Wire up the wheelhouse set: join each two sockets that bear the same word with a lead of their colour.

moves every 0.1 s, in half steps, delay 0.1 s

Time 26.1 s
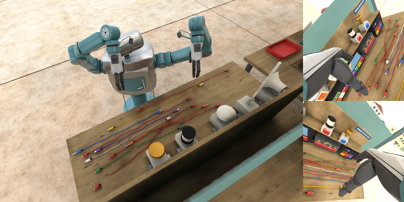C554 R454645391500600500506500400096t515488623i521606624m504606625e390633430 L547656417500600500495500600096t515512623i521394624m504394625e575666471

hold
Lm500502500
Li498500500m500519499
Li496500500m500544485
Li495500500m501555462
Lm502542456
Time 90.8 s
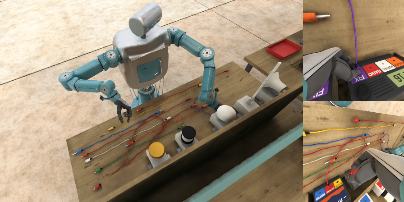C554 R447705365506550414572558538013t515527625i515567625m506543574e362670417 L617736388591508459506400493001t519464623i517440625m507455562e582676465

L501502502488500495500t500501500i500499500
Lt500502500i500499500
L499502502t500502500i500498500
L492500507t498506500i499495499m500501504
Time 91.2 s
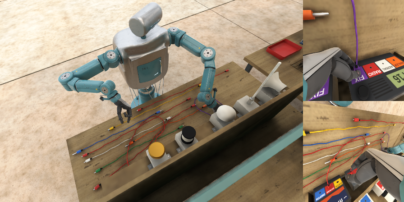C554 R447706364506550414572558538013t515527625i515567625m506543574e362670417 L617736388591503459503400499005t519466624i517437626m507455562e583677466

L483496513t497505500m500501506e506486505
L469488524497500505500i499498500m500499507
L460480533495500510500m500500506
L459466545492500515500t499501500m500500502
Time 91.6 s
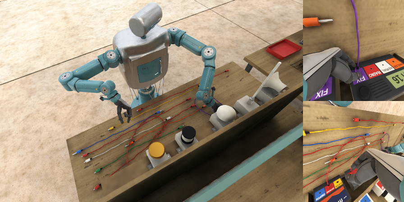C554 R447706364506550414572558539013t515527625i515567625m506543574e362670417 L612734391591505459505400501012t516471624i516433625m507456569e586673469

L465454556490500522500t499501501m499500502
L469442564487500527500m499500502
L474434568485498527500
L476432572485498527500m500500502e543458587
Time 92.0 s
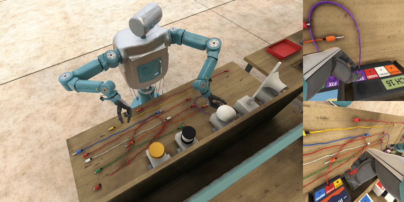C554 R447706365506550414572558539013t515527625i515567625m506543574e362670417 L604724404589516457521403509013t516473625i515434625m506456572e596665484

L476434572485500527500m500500502
L477440569485500527500
L483448568486498529500
L488460564484498532500
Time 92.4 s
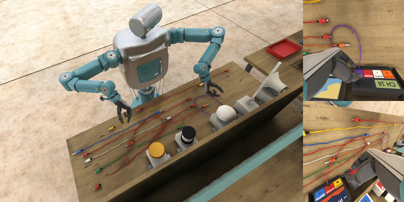C554 R447706365506550414572558539013t515527625i515567625m506543574e362671417 L599712419585528455540410519013t516473625i515434625m506456574e603660503

L494474562484498532500
L497484561484500532500
L499488559482500532500
L498490557484498530500
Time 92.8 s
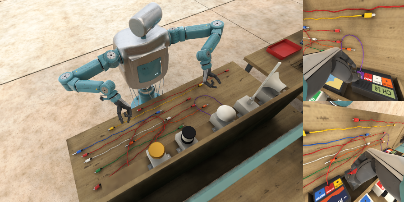C554 R447706364506550414572558539013t515527625i515567625m506543574e362671417 L597707432577542451559425529013t516473625i515434625m506456574e604663526

L499492552485498527500
L499494540488500522500
L501496525492500515500
L501498510
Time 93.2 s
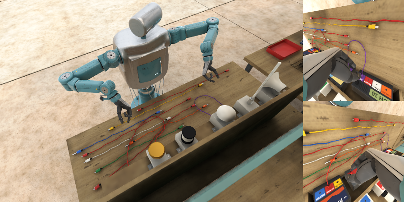C554 R447706365506550414572558539013t515527625i515567625m506543574e362671417 L596706442569550447572441537013t516473625i515434625m506456574e601667541

hold
hold
L500500500
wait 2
L501502502
hold
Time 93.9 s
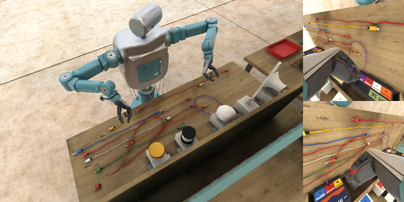C554 R447706365506550414572558539013t515527625i515567625m506543574e362671417 L596705442568551447572442537013t516473625i515434625m506456574e601667542

hold
hold
B498498500
B493490500
L500498500 B485478501
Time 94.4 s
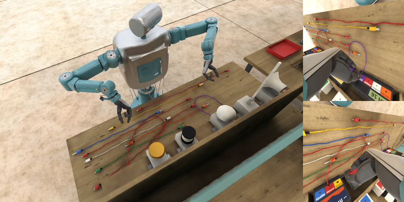C554 R447706365506550414572558539013t515527625i515567625m506543574e360671417 L596706443568551447572442537013t516473625i515434625m506456574e599667542

B477466501
B471458501
B468453501
B466450502
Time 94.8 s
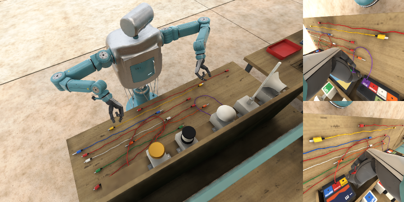C554 R428706367506550414572558539013t515527625i515567625m506543574e340671419 L577706445568551447572442537013t516473625i515434625m506456574e579667545

B467450502
B469454501
B473461501
B479470501
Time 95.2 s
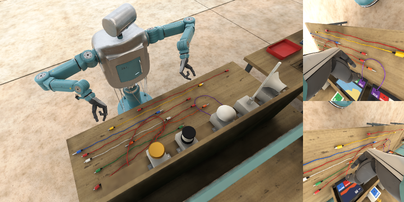C554 R403706369506550414572558539013t515527625i515567625m506543574e316671422 L552705448569550447572442538013t516473625i515434625m506456574e554667548

B487480501
B495492500
hold
hold
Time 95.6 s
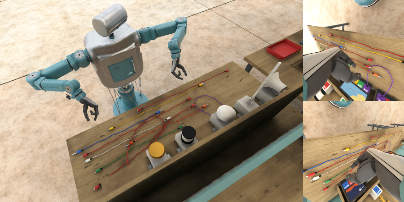C554 R395706370507550414572558539013t515527625i515567625m506543574e310671422 L543705449569550448572442538013t516473625i515434625m506456574e548667549

hold
hold
hold
hold
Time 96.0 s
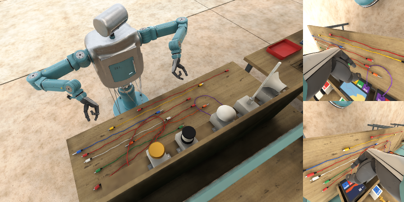C554 R395706370506550414571558539013t515527625i515567625m506543574e310671422 L544705449569551448572442538013t516473625i515434625m506456574e548667549

hold
hold
R499502496499504498500 L496502493498496501500t500501500i500499500
R499504490499510496500 L492504486496490501500
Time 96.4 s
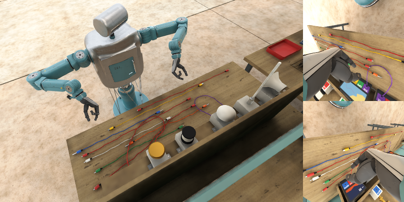C554 R395706370506550414572558539013t515527625i515567625m506543574e310671422 L544706449569550448572442538013t516473625i515434625m506456574e548667548

R498506480498520492500 L486506473492480502500
R497510470497528488500 L480508462488472503500
R496510466495532485500 L476512455487468504500
R498510465495532485500 L474512454485468505500
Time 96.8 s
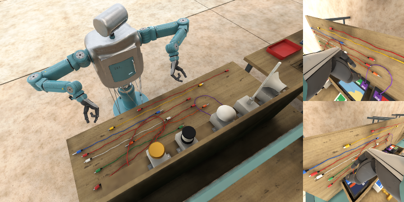C554 R394707365495548413580554526013t515527625i515567625m506543574e311672420 L541707443575549456566446553014t515474625i516433625m506456574e551665537

R498510465495532485500 L473510452485468505500
R495512464496534487500 L475510451485466505500
R495512464496534487500 L476510453485466505500
R497510463494532485500 L476510453485466505500e489500405
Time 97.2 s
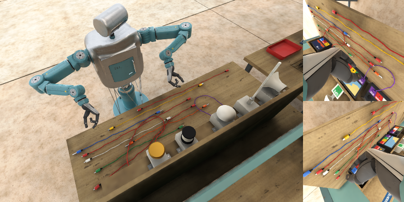C554 R393709358479547414589545503013t515527625i515567625m506543574e315676416 L536709433583547470552455573014t515474625i516433626m506456574e551666518

R497510463494532485500 L476510453485466505500
R495512464496534487500 L475510451485466505500
R497510461495534485500 L475512451485468505500
R497510461495532485500 L474512449485468505500
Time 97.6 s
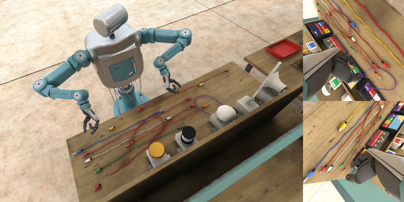C554 R392712350464547420591535479013t515527625i515567625m506543574e320681412 L531712424587548487533465588014t515474625i516433625m506456574e547667498

R494510460496532487500 L473510450485468505500
R494510460496534487500 L472510448485466505500
R496510457494534485500 L474512447487466504500
R496512457494532485500 L474512447487468504500
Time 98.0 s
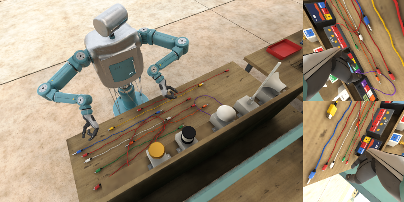C554 R390714341450550429586524456013t515527625i515567625m506543574e327685408 L525714413587550503510476596014t515474625i516433625m506456574e538672481

R494512458496532487500e534514481 L474510447484468503500e443514436
R494512458496532487500e536512481 L474512447484468503500e440514439
R494514458496534487500 L476514449485468505500
R494522460496532487500 L477522451487468504500
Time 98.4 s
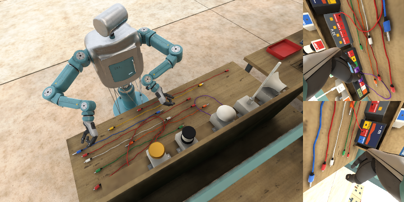C554 R389717333440553441575514436013t515527625i515567625m506543574e335689404 L520717403582553519487486598014t515474625i516433626m506456574e525675467

R494532460494532485500 L477534451487470504500
R495546462494530487500 L478546452487470504500
R495556462497528488500 L480556454486472502500
R496560466497526488500 L482560460486474502500
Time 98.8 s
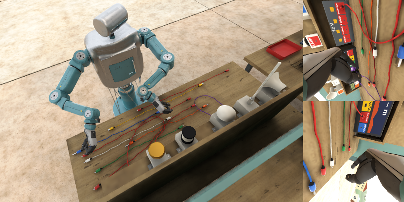C554 R387725325433558454559505419013t515527625i515567625m506543574e344695402 L515725393575558532464495593014t515474625i516433625m506456574e509682458

R495548476495520491500 L487548470490482503500
R498532486496512495500 L492532481494488502500
R500514494499506496500 L497516490
hold
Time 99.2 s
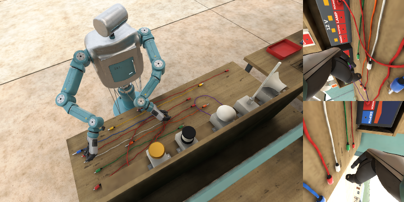C554 R386734320431561462548500412013t515527625i515567625m506543574e349698401 L512734388569561538452499588014t515474625i516433626m506456574e498687454

R500500500 L500500500
L501500502498500501500
hold
hold
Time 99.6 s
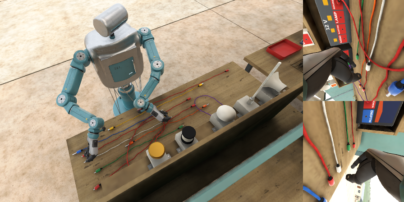C554 R386734320431562462548500412013t515527625i515567625m506543574e349698401 L512734387569562538452500588014t515474625i516433626m506456574e498687455

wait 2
L499500498
hold
L499498498
hold
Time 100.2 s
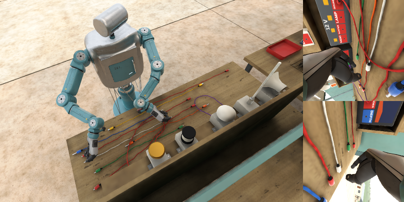C554 R386734320431562462548500412013t515527625i515567625m506543574e349698401 L512734387569562538452500588014t515474625i516433626m506456574e498687455

hold
hold
R500510500 L500510500
R500522500 L500522500
R501532502500502500500 L498532501
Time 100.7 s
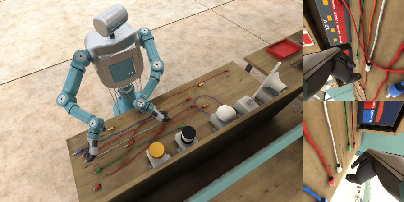C554 R386736320431562463548500412013t515527625i515567625m506543574e349699401 L512736387569562538452500588014t515474625i516433626m506456574e497688455

R501536502 L498536501
R500534500 L500534500
R500530500 L500530500
R500522500 L499522498
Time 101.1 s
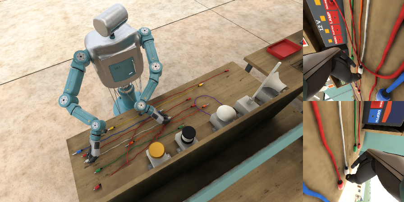C554 R386743320431562463547500412013t515527625i515567625m506543574e351702402 L512743387569562538452500588014t515474625i516433625m506456574e494692455

R500516500 L500516500
R500508500
L500504500
hold
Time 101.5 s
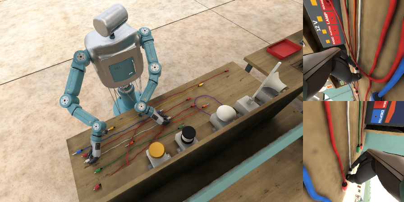C554 R386745321431562463547500412013t515527625i515567625m506543574e351703403 L512745387569562538452500588014t515474625i515433625m506456574e493693455

Rt500506500i500495500 Lt500494500i500505500
hold
Ri500495500 Lt500494500i500505500
Rt500505500i500495500 Lt500494500i501506500
Rt500505500i501495500 Lt500494500i501506500
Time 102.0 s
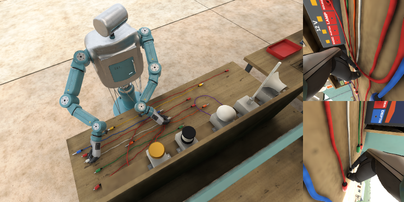C554 R386745321431562463547500412005t515533625i515561626m506543574e351703403 L512745387569562537452500588006t516467625i515437626m506456574e493693455

Rt500501500i500498500 Lt500494500i501507500
Rt501506498i501494498m500500499 Lt500496499i501506499
Rt501512496i502488496m500500497 Lt501489496i502513496m500500498
Rt502516494i503484494 Lt501482494i503520493m500500497
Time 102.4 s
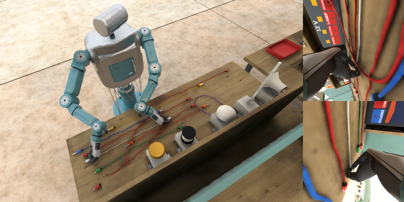C554 R386745320431562463547500412002t515534625i516559626m506543573e351703403 L512745387569562537452500588002t515464625i516439627m506456574e493693455

Rm500500497 Lt501481493i503521492m500500497
Rt501516495i502484494m500500497 Lm500500497
Rm500500497 Lm500500497
Rm500500497 Lm500500497
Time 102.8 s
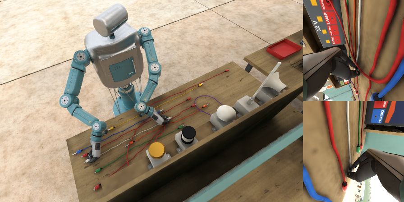C554 R386745320431562463547500412001t515535624i516559625m506543569e351703403 L512745387569562537452500588001t515463625i515439626m506456570e493693455

hold
Ri503484494m500500497 Lm500500497
R500494500 L501494502
R501484502m500500497e496488495 L501484504
R502466508500498500500 L502466508500504500500m500500497
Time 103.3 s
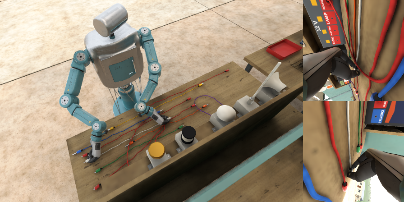C554 R386745321431562463547500412001t515535624i516559626m506544566e350702402 L512744387569562537452500588001t515464625i515440626m506456566e495692455

R507446517500494500500 L500448515500508500500
R512436532500490500500t502516495m500501498 L499438525500512500500
R518438547501486502500 L501438539502520499500m500499498
R522442560501480502500 L501440552502526499500
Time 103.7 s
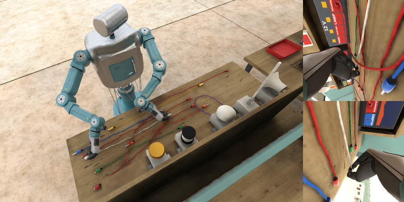C554 R388733325433562459552500414002t515535624i516559626m506544563e345698402 L512734391572562532459500591001t515464625i515440626m506455564e508687459

R525444570500476500500 L502444562500530500500
R527448576500476500500 L501448566500534500500
R529450577500476500500 L502448568502534499500
R529450577502474499500e473474506 L502448568502534499500
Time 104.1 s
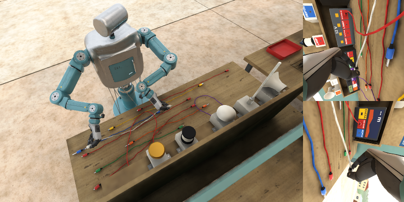C554 R394722340441561448566500425002t515535624i516559626m506545563e337694404 L512722403578562514482501598002t515464625i515440626m506454563e526682470

R527448576502474499500 L502448568502534499500
R527448576500474500500 L502450568502534499500
R528450573501476502500 L502452564501532502500
R524460560501480502500 L501460554501526502500
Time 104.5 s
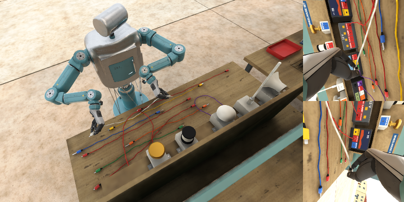C554 R400711356452561437579500439002t515535624i516559626m506545563e333689405 L512711417579561494507500600002t515464625i515440626m506454563e539675484

R516472541500486500500 L501470537502518499500
R509484522502492499500 L500484521502512499500
R505494509
hold
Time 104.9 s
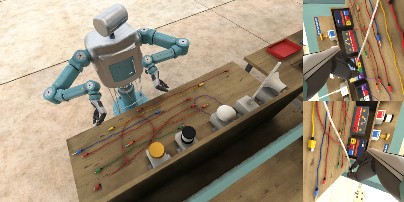C554 R403705363458562434584500446002t515535624i516559626m506545563e333688405 L512705424577562484520500598002t515464625i515440626m506454563e543673491

R500500500t503516494 L499500498
hold
hold
hold
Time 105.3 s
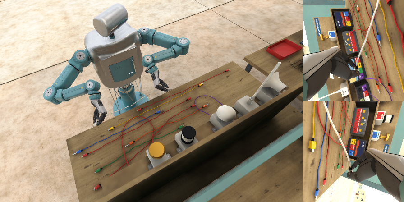C554 R403705364458562434584500446002t516535624i516559626m506545563e333688405 L512705424577562485520500598002t515464625i515440626m506454563e543673490

hold
hold
hold
hold
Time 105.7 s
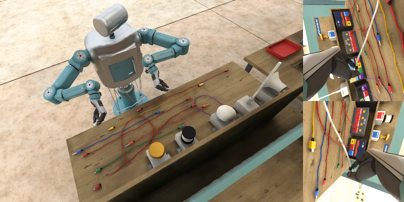C554 R403705364458562434584500446002t516535624i516559626m506545563e333688405 L512705424577562485520500598002t515464625i515440626m506454563e543673490

hold
B502505500
B506513500
B511523500
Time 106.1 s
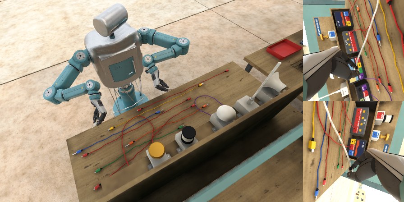C554 R404705364458562434584500446002t516535624i516559626m506545563e335688405 L513705424577561485520500598002t515464625i515440626m506454563e546673490

B515532499
B519540499
B522547499
B525553499
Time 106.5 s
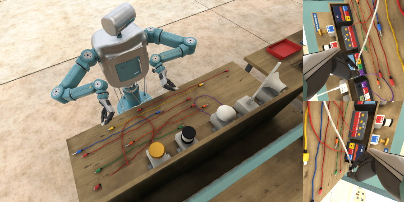C554 R421705365458562434584500446002t516535624i516559626m506545563e353688406 L530705425577562484520500598002t515464625i515440626m506454563e564673491

B527557499
B528559499
B528560499
B528559499
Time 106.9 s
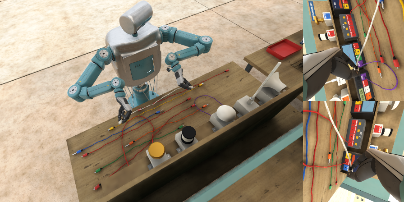C554 R449705366457562434584500446002t516535624i516559626m506545563e382688408 L558705426577562484520500598002t515464625i515440626m506454563e593673492

B527557500
B525554500
B523548499
B520541499
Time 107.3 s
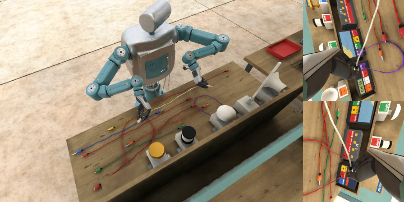C554 R476705367457562434584500446002t516535624i516559626m506545563e408688409 L585706427577562484520500598002t515464625i515440626m506454563e619673493

B516533499
B511525500
B507516500
hold
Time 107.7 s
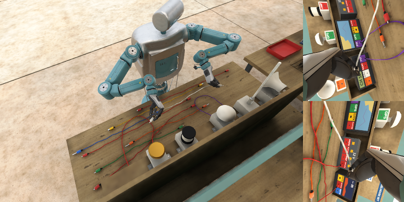C554 R491705368457562434584500446002t516535624i516559626m506545563e421688410 L600706428577562484521500598002t515464625i515440626m506454563e632673494

hold
hold
hold
hold
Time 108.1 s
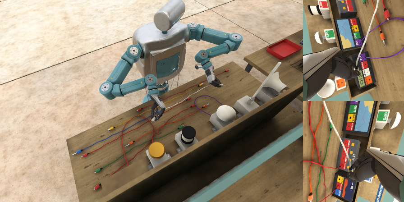C554 R491705368457562434584500445002t516535624i516559626m506545563e420688410 L600705427577562484521500598002t515464625i515440626m506454563e632673494

hold
hold
hold
hold
R512496507500496500500 L504502501500504500500
